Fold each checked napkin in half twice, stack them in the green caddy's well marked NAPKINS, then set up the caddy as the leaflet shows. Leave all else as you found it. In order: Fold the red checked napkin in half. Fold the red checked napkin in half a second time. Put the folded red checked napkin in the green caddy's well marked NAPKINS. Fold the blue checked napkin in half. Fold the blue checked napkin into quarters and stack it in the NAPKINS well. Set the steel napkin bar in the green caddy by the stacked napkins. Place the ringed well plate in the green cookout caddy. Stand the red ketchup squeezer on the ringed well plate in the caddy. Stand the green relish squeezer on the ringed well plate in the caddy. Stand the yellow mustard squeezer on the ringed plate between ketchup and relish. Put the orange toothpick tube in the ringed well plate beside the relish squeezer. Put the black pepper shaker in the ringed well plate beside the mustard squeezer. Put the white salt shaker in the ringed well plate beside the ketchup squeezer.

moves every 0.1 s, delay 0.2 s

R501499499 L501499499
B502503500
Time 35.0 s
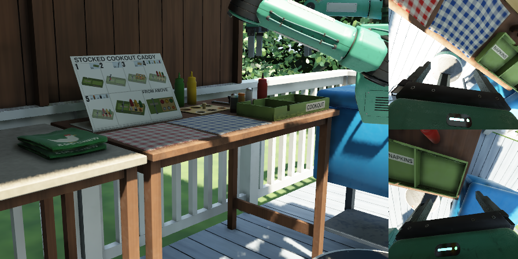C512 R633524763501600500537500593110e722475735 L555520648500600500537500593110e537478557

B506510500
B512520500
B518531500
B523540501
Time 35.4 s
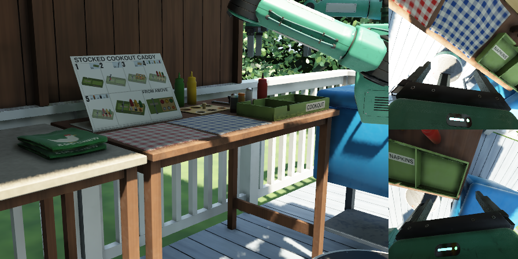C512 R630525760500600499537501593110e718475732 L552520646499600500537500593110e534478554

R499498497 B528547501
B531552501
B533557501
L501499499 B534559501
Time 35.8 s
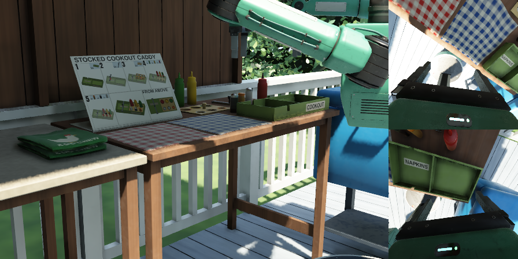C512 R612524746501600500536500593110e700475719 L534520632500600500537500593110e517479540

B535558501
B534557501
B531553501
B528548500
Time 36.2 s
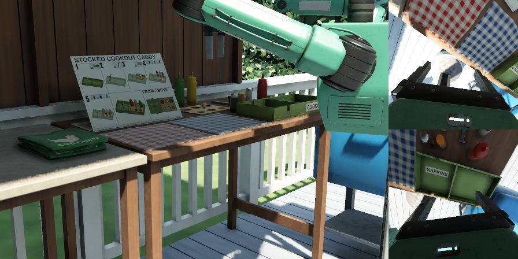C512 R589524729501600500536500593110e678475702 L512520614500600500536500593110e495478522

B524540500
B519532501
B513522501
B507512500
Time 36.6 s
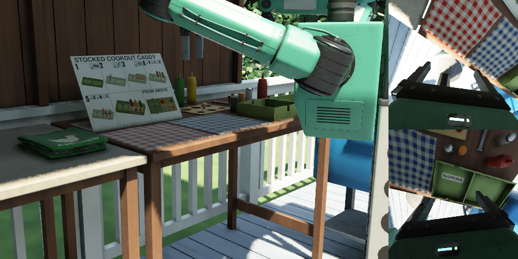C512 R573524716501600500536500593110e662475689 L496520601500600500536500593110e479478510

hold
hold
hold
hold
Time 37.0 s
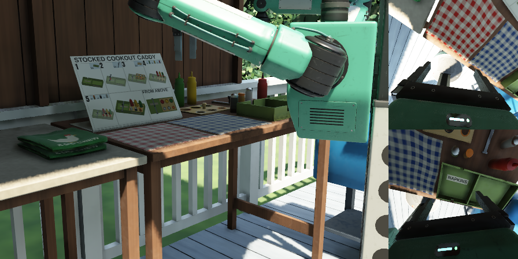C512 R571524714500600500536500593110e659475687 L494520599500600500536500593110e476478508

hold
hold
hold
hold
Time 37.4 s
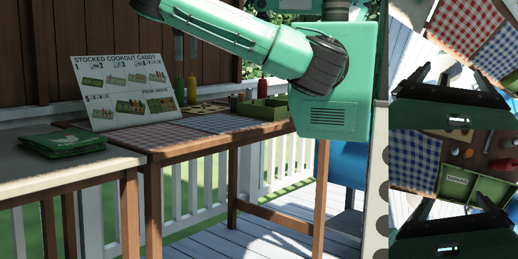C512 R570524714501600500536500593110e659475687 L493520599500600500536500593110e476478507

hold
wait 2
R500499499
R498500500502501501500
R496502502503502503500
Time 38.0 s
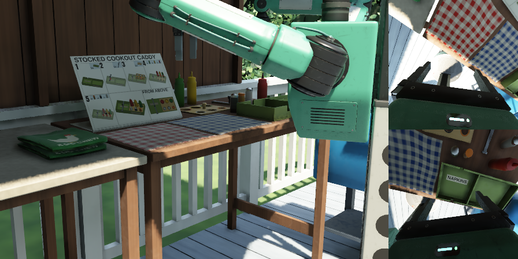C512 R570525714501600500536500593110e659475687 L493520599500600500536500593110e476478508

R494503504504503505500
R491504506506503506500
R488505507507504508500
R485505508508505510500e502503500
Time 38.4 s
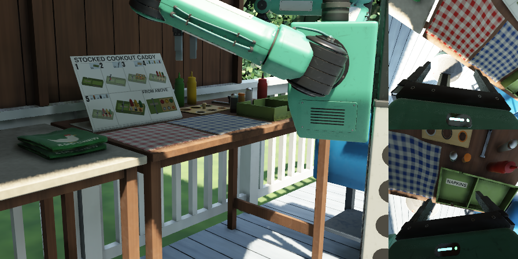C512 R567526716495600505540497592110e660476687 L493520599500600500536500593110e476478508

R482504509509505512500e502503500
R479503509510505513500e502504501
R477502509510505516500e503506501
R474500507510504518500e504507501
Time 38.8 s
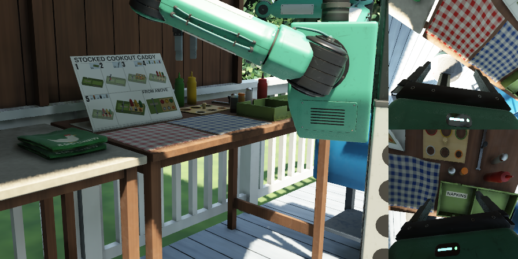C512 R560529720480596519547493588110e661477687 L493520599500600500536500593110e476478508

R471497504509503520500e504507501
R469494500508501522500e504508501
R467490496508499524500e505509501
R466487490507497526500e505510501
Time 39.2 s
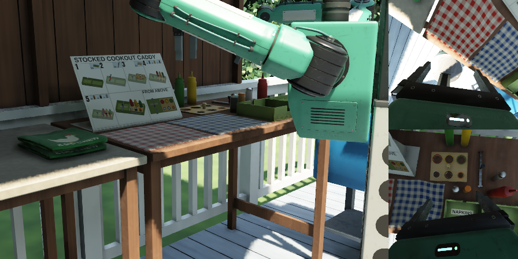C512 R548528723456584532553496585110e663480687 L493520599500600500536500593110e476478508

R464483485507494527500e505513503
R463477482509489528500e503519506
R461471482514483528500e501526510
R461467482521478526500e496535515
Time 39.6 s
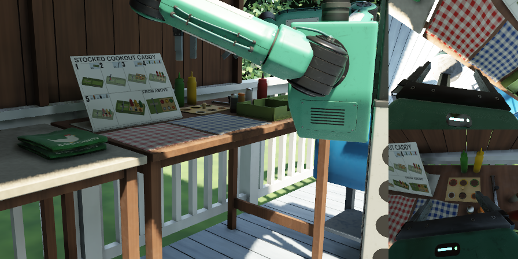C512 R533522718426557535545505589110e666485688 L493520599500600500536500593110e476478508

R463465481527476524500e491540518
R465465475532475523500e484542520
R467467465535475522500
R470470454536475521500
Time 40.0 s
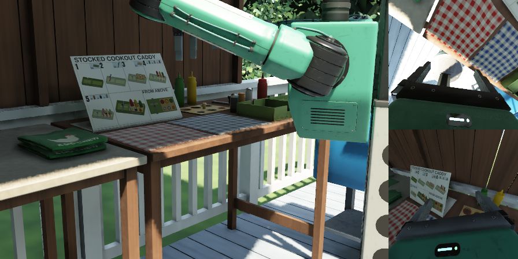C512 R517508711403517518515481597110e663500694 L493520599500600500536500593110e476478508

R473474444537474521500
R478480436539473521500
R483488429540473520500
R489497426540473519500
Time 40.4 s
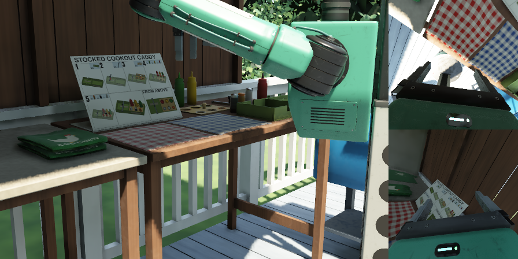C512 R505498689403487481494434575110e651513702 L493520599500600500536500593110e476478508

R494506424541472518500e457517513 Le500502502
R498515426541472517500e456510512
R502523424545470517500e451503511
R503533432545470515500e451498509
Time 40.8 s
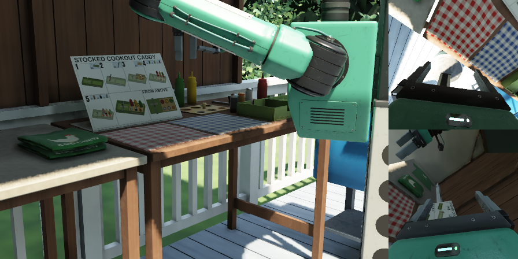C512 R502500660422487439496403526110e635520707 L493520599500600500536500593110e476479508

R506538448542473513500e456494506
R507541459540474512500e459490503 Le500501502
R507542470540475510500e459488501
R505542481539477508500e461484499
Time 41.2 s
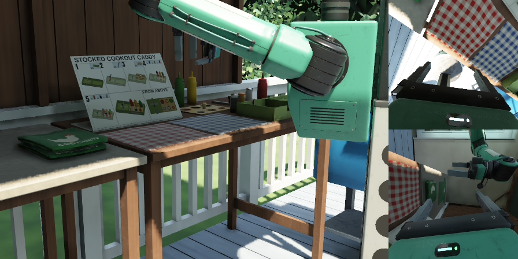C512 R503515637453522415517407467110e617517710 L493520599500600500536500593110e476478508

R503539491538479507500e465483498
R502535500536480506500e467480496
R501530508535482504500e470479495
R499524514533484503500e472480494
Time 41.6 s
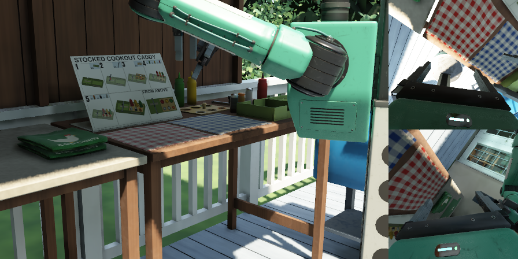C512 R505532632474562426543439433110e603510709 L493520599500600500536500593110e476478508

R497518518530487502500e477480494
R496513520528489502500e479480493
R496508520525490501500e481482493
R496504519522492500500e484485494
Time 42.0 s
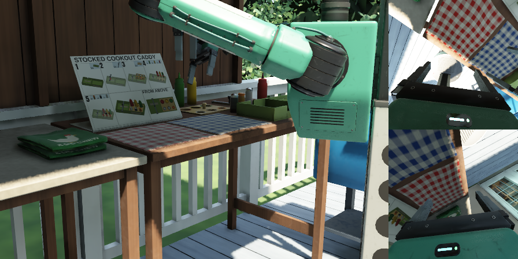C512 R503541640484588456559473424110e594502707 L493520599500600500536500593110e476478508

R496501517519494500500e486487494
R497500514515495500500e490488495
R498498511512496500500e492491496
R499498507508497500500
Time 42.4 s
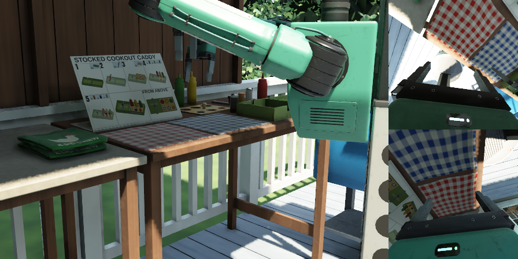C512 R502543647487597480567494426110e589496705 L493520599500600500536500593110e476478508

R499498504505499500500
hold
hold
hold
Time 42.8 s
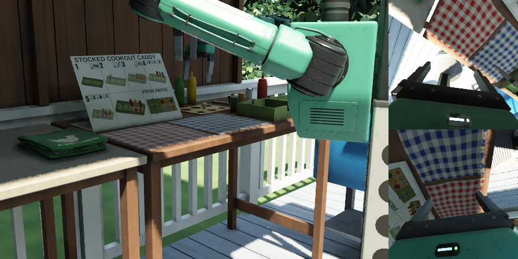C512 R501542650488599488569500427110e587494704 L493520599500600500536500593110e476478508

hold
hold
R502498497
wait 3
R499502497 L496504499500497500500
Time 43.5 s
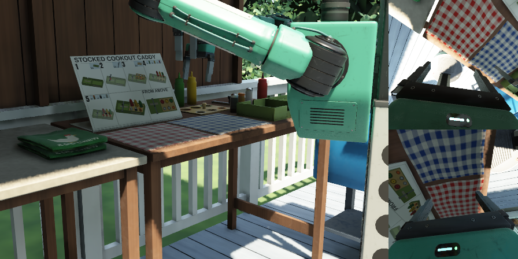C512 R501542649488598488568500427110e587494704 L493520599500600500536500593110e476478508

R497506496 L490511498501492499500
R494513493 L480523498502485498500
R491518490500499501487 L470532498502479497492
R488526486 L464539498502474497500
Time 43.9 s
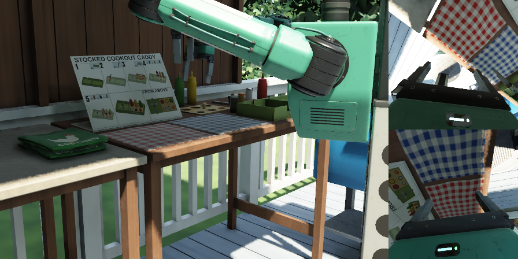C512 R500545648488598488568499427110e585495703 L489525599501600501525499597110e475481506

R486531485501500500480 L460544498502471496488
R485532485501500500500e476507493 L459545498502470496500e492525492
R486530485500500501484e478507493 L458546498502470495483e493525494
R489526486 L459545498502470495500
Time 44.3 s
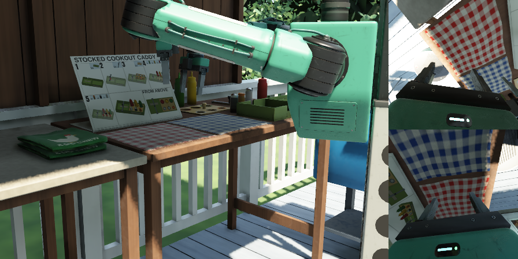C512 R494557643488599488569500428080e577498702 L473543599506600505485496599090e471492502

R491521489500500501490 L460545498501470495483
R493516492 L462541498500473495500
R494512494500500500496 L466536499500476496494
R497507495 L476526499500482497500
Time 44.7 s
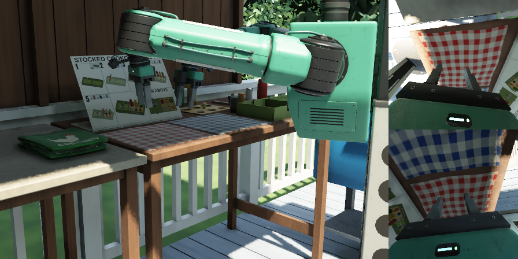C512 R490567639487598488569501428054e571501700 L455561599511599510446498584056e469502502

R499503497 L486515499501489498500
R500501498 L494506499
L498501499500498500500
hold
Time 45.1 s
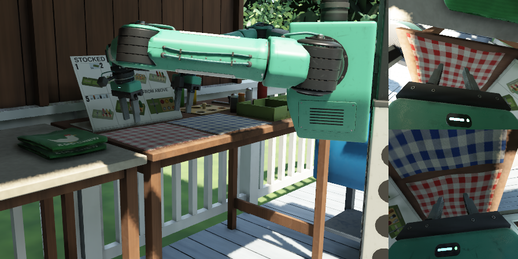C512 R489569637487598488569500428050e569502699 L448570599513598512431500573050e468508502

hold
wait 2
L502498499
L502498498
L502498498
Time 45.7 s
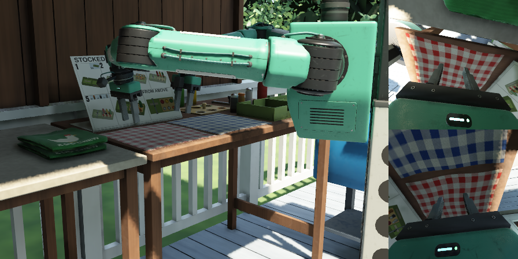C512 R488570637487598488569500428050e569503699 L448570599513598512431500572050e468508503

hold
R501499499
hold
R501502499 L499502499
R500508499 L497507499
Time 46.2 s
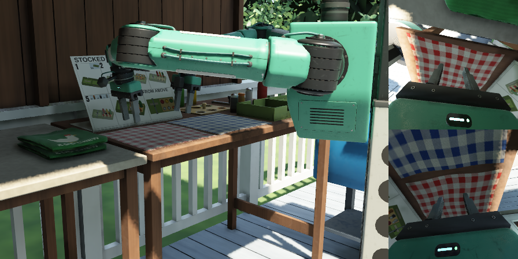C512 R488570637487598488569500428050e569503699 L448569599513598512431500572050e468507502

R498517499500501500500 L494517499
R496527498501502500500 L490526500500499501500
R495529498 L489529500
R497524498500501500500e492509497 L492523499
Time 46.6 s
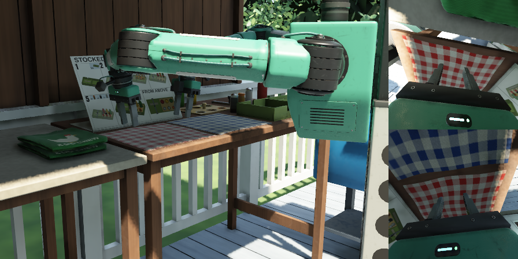C512 R488577637487598488568500427050e568506699 L445576599513598512431500572050e468511503

R499516499 L496516499501499500500
R501512499 L499511499
R501507499 L500507499
R500503499 L500503499
